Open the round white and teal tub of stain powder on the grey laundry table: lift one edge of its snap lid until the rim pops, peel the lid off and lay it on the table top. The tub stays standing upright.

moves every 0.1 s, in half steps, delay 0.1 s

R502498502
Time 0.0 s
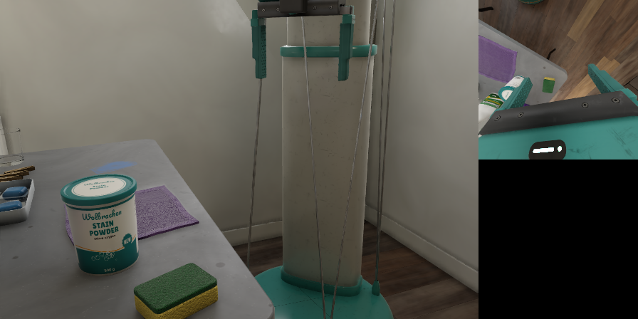C517 R519520406500600500591500458110e503462457

R494512497499506492500
R481534488500514480500
R468546483500520472500
R464546483498520470500
R467542489498520470500
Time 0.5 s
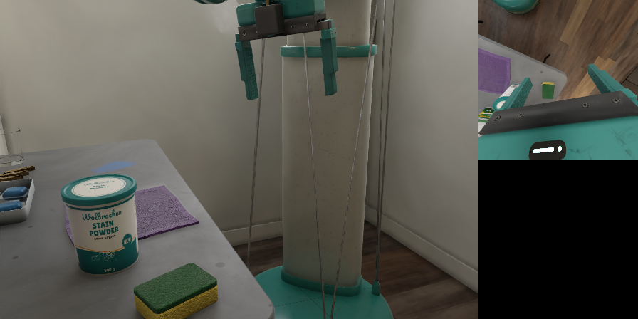C517 R514527403515599499585487449110e498469456

R467538491497520468500e445556513
R465534495495522468500e437548519
R468532499496522470500e442546521
R466526501496520470500e450550526
R466526505496520470500e452552528
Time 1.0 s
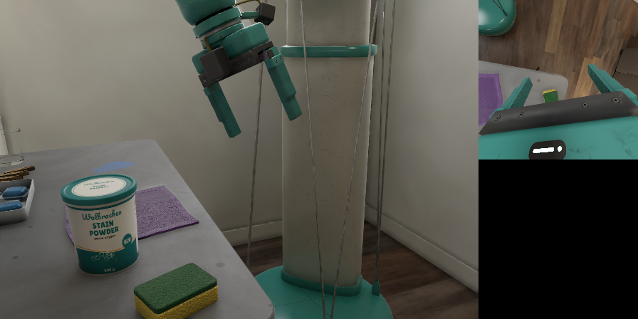C517 R505537401541591491566463435110e483483460

R464522507494522470500e451544538
R465518511494522470500e457544540
R463514513494522470500e465550539
R465514513494524472500e473548538
R465514515494524472500e480548544
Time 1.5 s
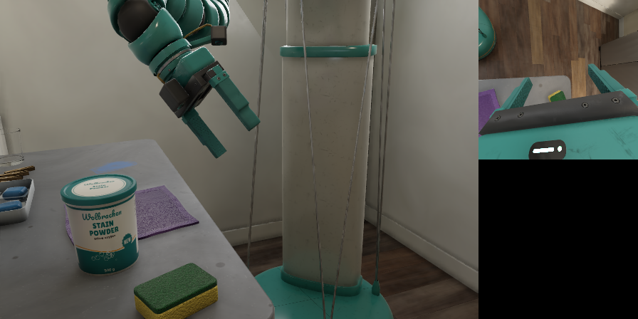C517 R495542403561575476539445426110e473496470

R463508519494524472500
R462508521494524472500
R464508523494524472500
R464504523494524474500
R464502523494526474500
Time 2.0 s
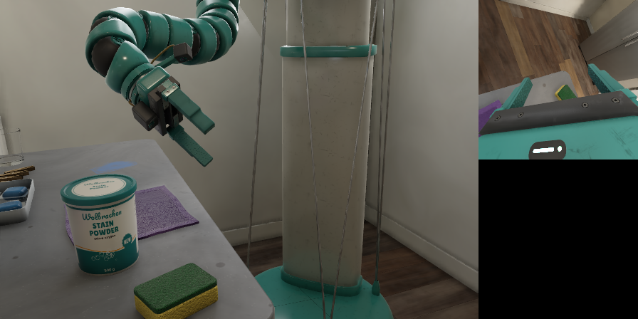C517 R484545408570557457507434425110e469508481

R464502525494526476500
R464504527494526474500
R462502527496526476500
R462502529496526476500e505536540
R464500527496526476500
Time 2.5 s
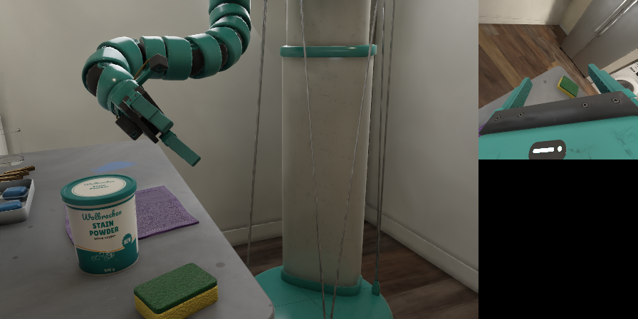C517 R473546415568538437473433431110e470518492

R464504527498528476500
R464504527500528476500
R464502527500528476500
R468504525500528476500
R468506523500528476500
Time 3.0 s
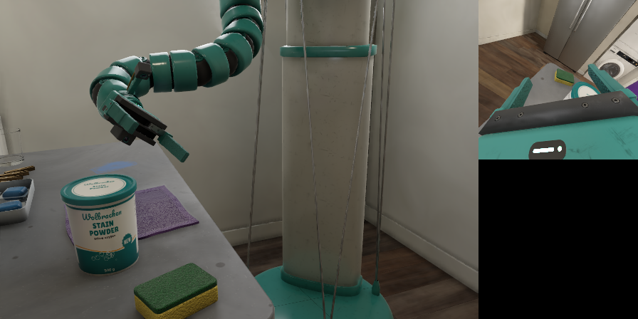C517 R463547422556523420442442443110e474525500

R470508523502526476500
R468506521502526476500
R469508519502528476500e521518516
R473512516504528474500e523520516
R473514512504526474500
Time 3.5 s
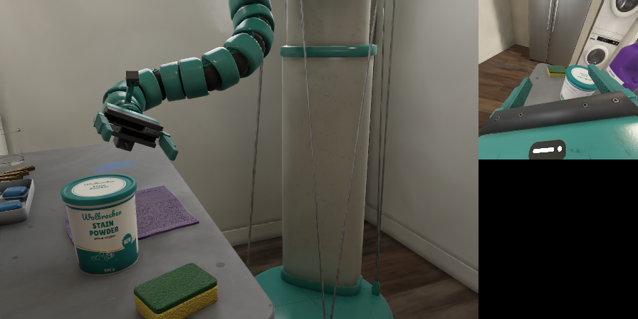C517 R455549428538513409418459460110e479528505

R475516510504526474500
R478520506504526474500
R480522504506524473500
R482524498506524473500
R483528493506524473500
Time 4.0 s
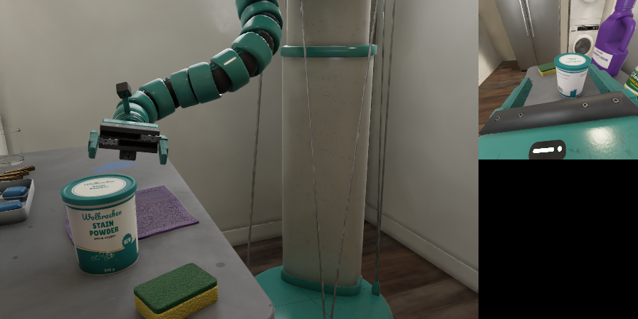C517 R448555429519510402404483479110e485530506

R487526493504520476500
R490520495502516482500
R496510496501510490500
hold
hold
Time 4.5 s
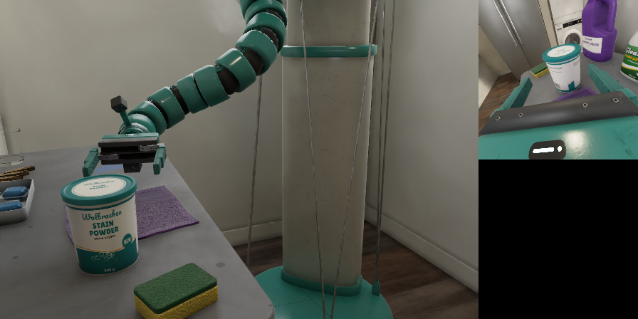C517 R445560428507510401400500493110e489531504

hold
hold
hold
R504498502
hold
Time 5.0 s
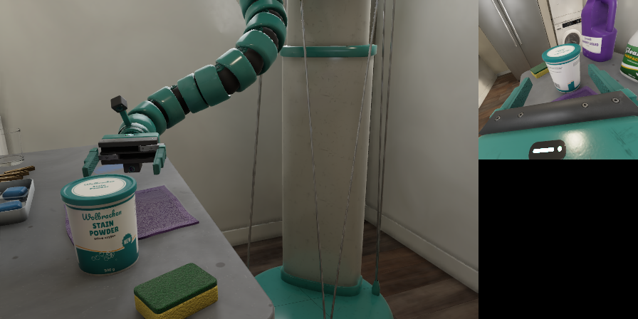C517 R445560428507510401400500493110e489531504

hold
R503498494
R501504460500508500500
R500510424500514500500
R500512408500512500500
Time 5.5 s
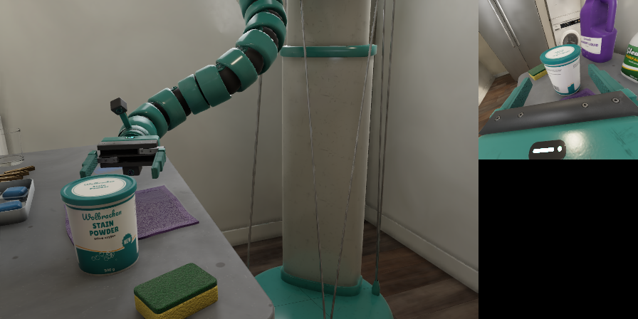C517 R445561422504510401400500496110e490531503

R500508408500508500500
R500502422500506500500
R501500440
R501498462
R502498480
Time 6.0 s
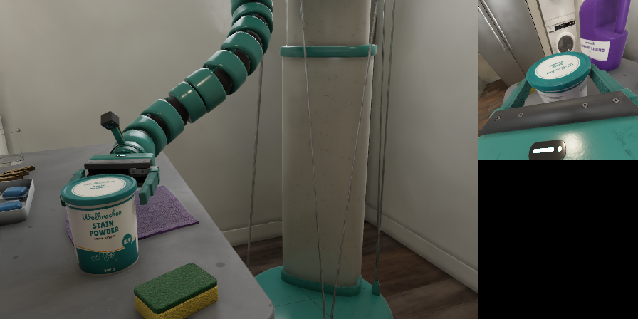C517 R444563401498510400400500502110e484531498

R501498492
hold
hold
hold
R498500500
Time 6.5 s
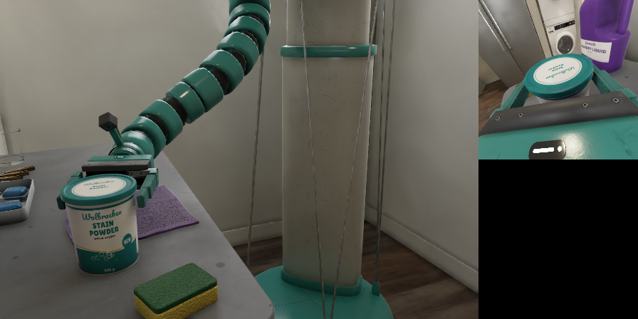C517 R444563399498510401400500502110e482531497

R496504500502500500482
R496502500
hold
hold
hold
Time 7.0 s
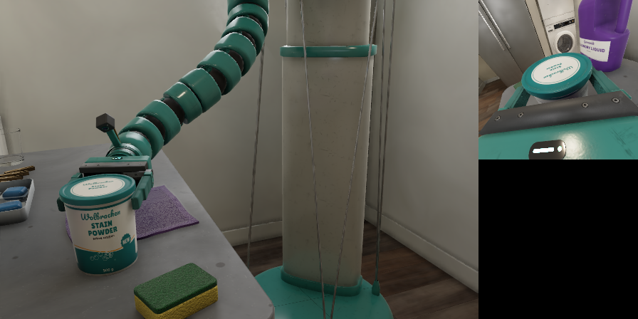C517 R443563399498511401400500502102e481531497

hold
hold
R504500502512500501500
R504502504524500500500
R502504504530500500500
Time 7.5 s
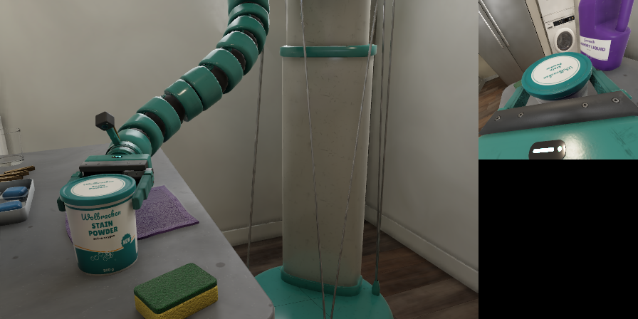C517 R443564399498517401400500502102e482530497

R502504504528500502500e513480489
R500504504526500502500
R502504504528500502500e509486491
R500504504528502502500
R502504502526500504500e505486488
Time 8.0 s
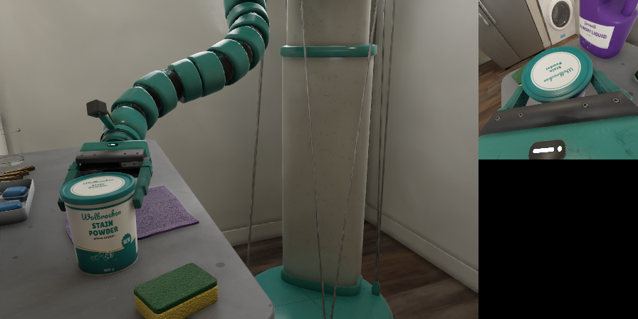C517 R443564400499541409400501502102e485524493

R500502502518502502500
hold
R502500500502500504500
hold
R504500502500500504510
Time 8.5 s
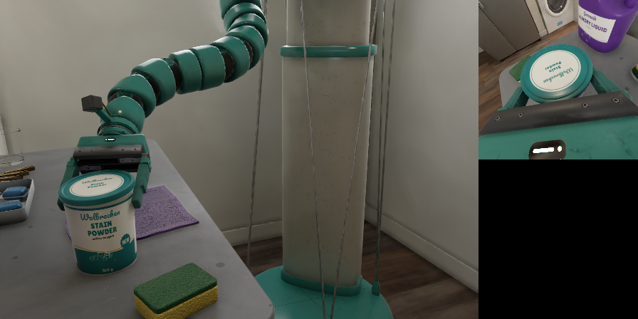C517 R443565400499550413400501502102e486521491

hold
hold
R502502500
hold
hold
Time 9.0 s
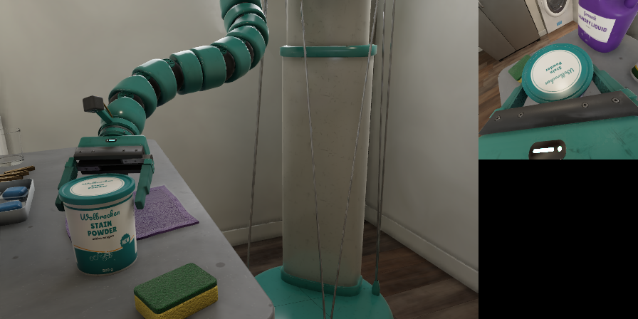C517 R443565400498550413400500503110e486521492

R504496504502500500500
R504494526512500501500e512496503
R504492546524502500500e520492502
R500482548530506500500e520484496
R503476536530506500500e511476485
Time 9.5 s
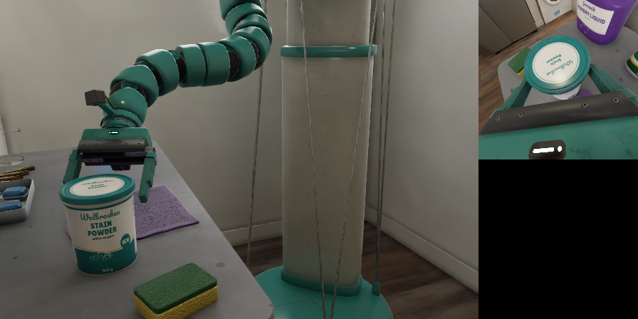C517 R443564407497560420400500503110e489521492

R503476516530504500500e500470476
R502480500530504498500e492468471
R500486494520504498500
R502492496510502499500
hold
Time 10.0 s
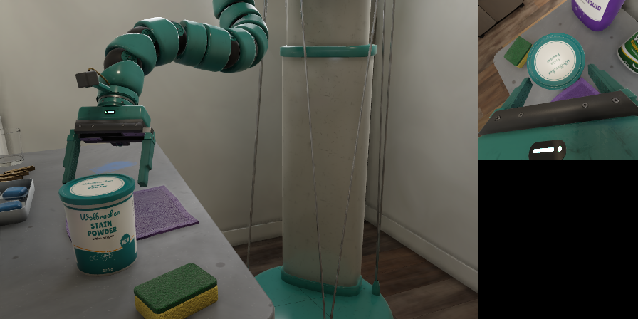C517 R443560409495576435400500507110e489514487

hold
hold
hold
R501498494500498502500
R501500486500496502500
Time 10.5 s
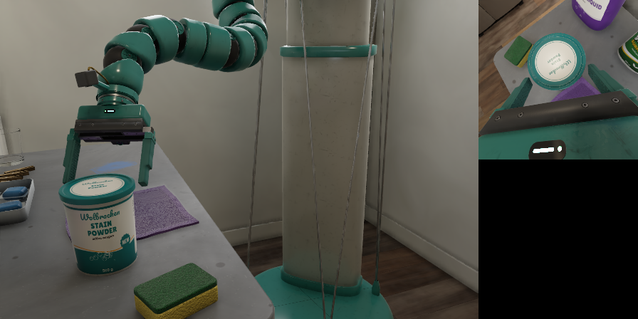C517 R443559409496577436400500507110e489513486

R501500488500496500500
R501498494
hold
hold
R504498502500500500494
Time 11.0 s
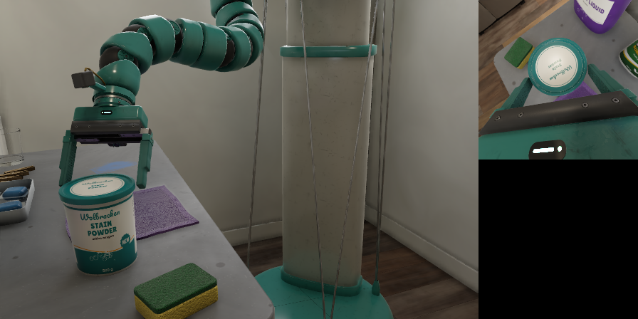C517 R443559406497577436400500505110e487513485

hold
hold
hold
hold
hold
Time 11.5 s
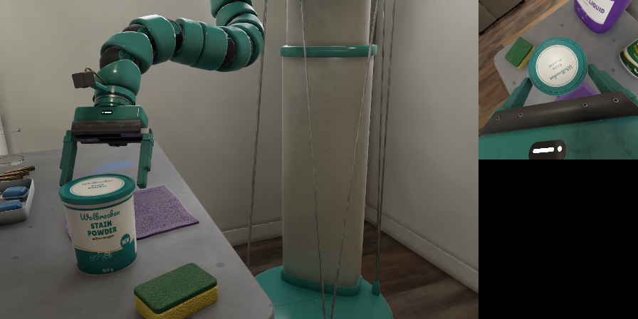C517 R443559406497577436400500505110e487513485

hold
hold
R502498500502500500500
R502490500512500499500
R502482500520500500496
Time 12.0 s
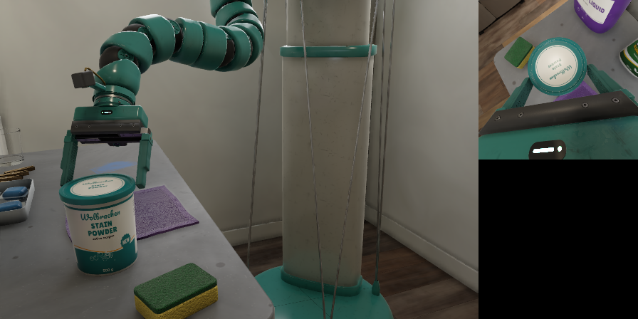C517 R443559406497578437400500505107e487513485

R502470500516500501500
R500460500
R502462502496500500500
R502468502488500501500
R504482502
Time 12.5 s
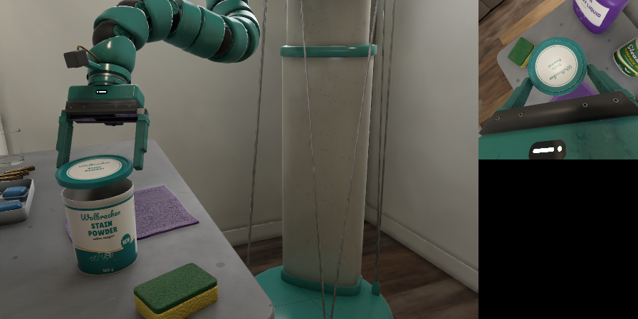C517 R443551406497582442400500505107e485507480

R502492500
R500496500
hold
R508496501
R543494505500504500500
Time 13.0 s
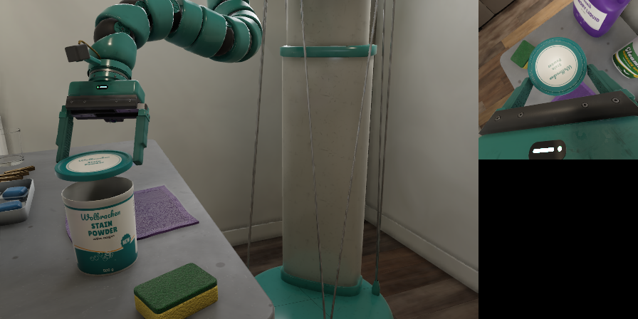C517 R443550406497580440400500505107e486507481

R577492508500506500500
R595492510502506500500e590506517
R599494510502506500500e586510519
R595506510502506502500
R591524511502506500500
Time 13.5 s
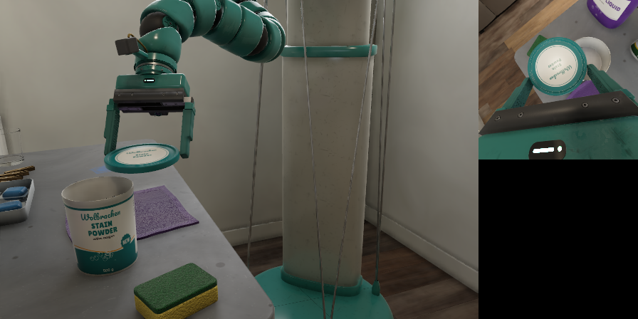C517 R463548408494580441400500510107e504507484

R571550508502506500500e560512527
R549572506502506500500e538522525
R526584504500506500500
R510594503500506500500
R502594502500506500500
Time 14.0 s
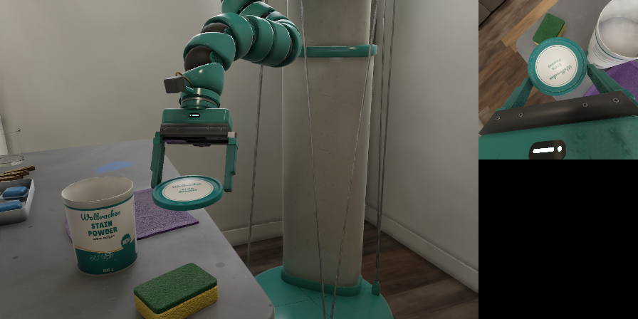C517 R477565410491581443401500515107e517512490

R500592502500506500500
R500578504502504500500
R500560504506502500500
R502538502506500498500
R500522504
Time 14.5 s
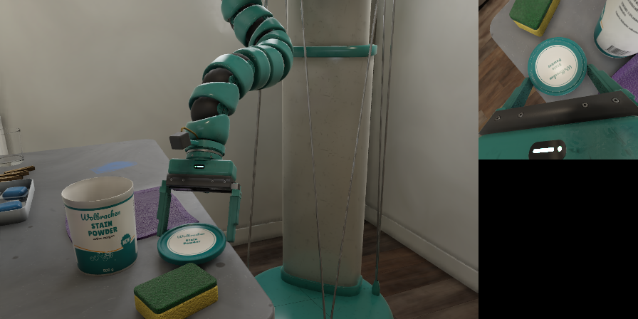C517 R477586410489583445402500519107e513523492

R500508504502500500500
R502502502
hold
hold
R502500500500500500510
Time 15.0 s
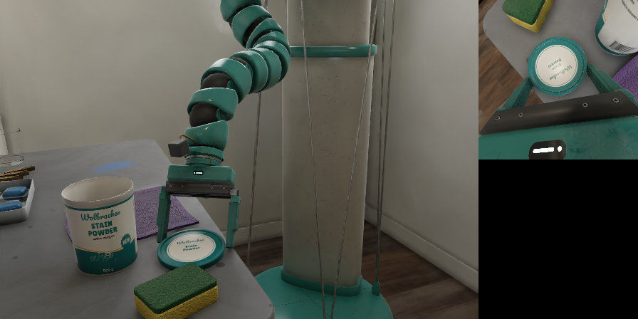C517 R477588410490584446402500519107e512524492

hold
R502498502
R505488510496500500500
R508472519492500503500
R509446531488500503500
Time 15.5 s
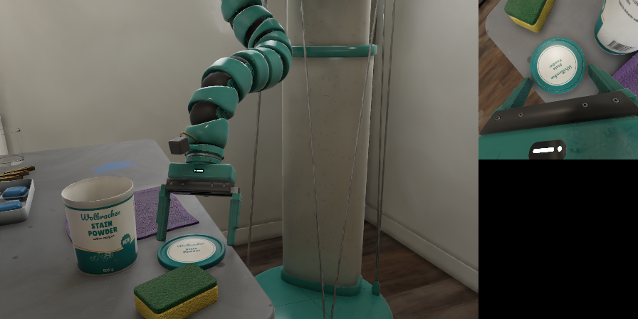C517 R477586411490583445402500519110e513524493

R507422538484500503500
R505412542484500503500e546474544
R506416546484500505500e535496555
R507422538484500505500e521510554
R506430528486502503500e518502543
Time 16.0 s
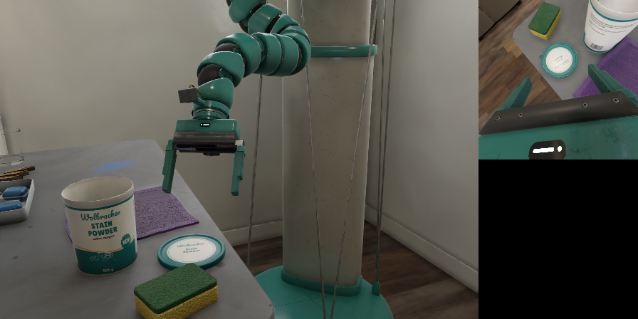C517 R479567422488574434402500518110e524519504

R505454516492502503500
hold
hold
hold
hold
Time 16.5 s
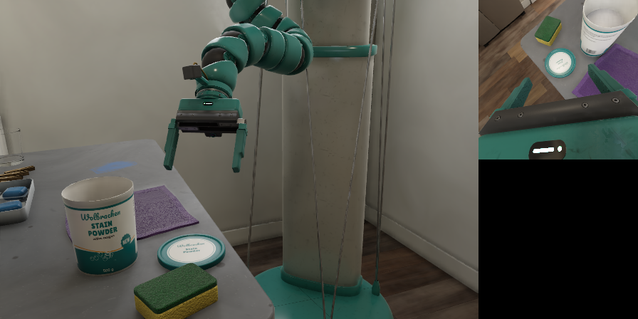C517 R480559425486571431402500519110e527519510

hold
hold
hold
hold
hold
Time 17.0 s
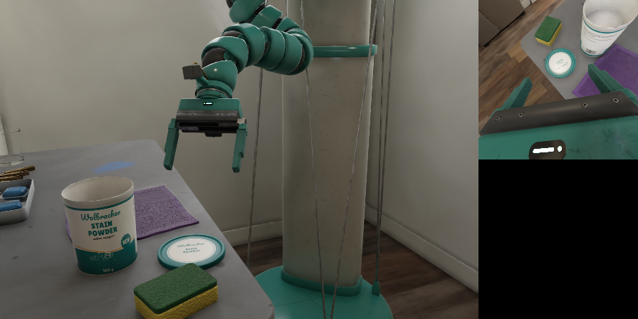C517 R480559425486571431402500519110e527519509

hold
hold
hold
hold
hold
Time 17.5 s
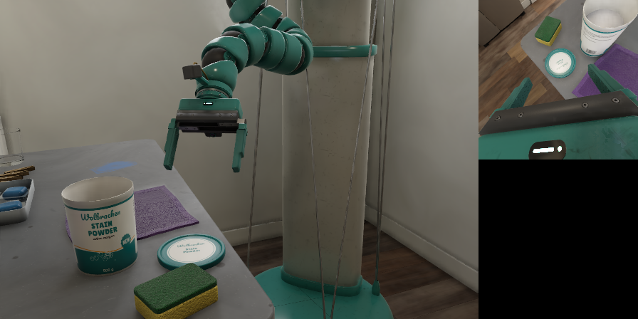C517 R480559425486571431402500519110e527519509

hold
hold
hold
hold
hold
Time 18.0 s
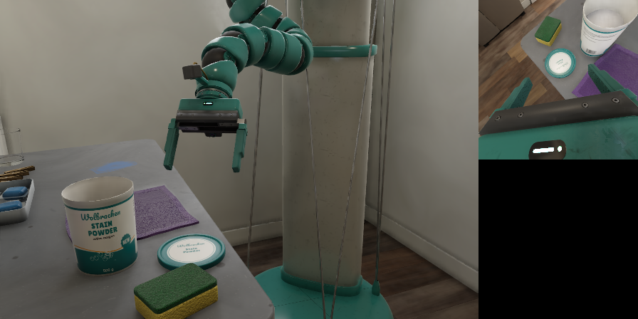C517 R480559425486571431402500519110e527519509

done
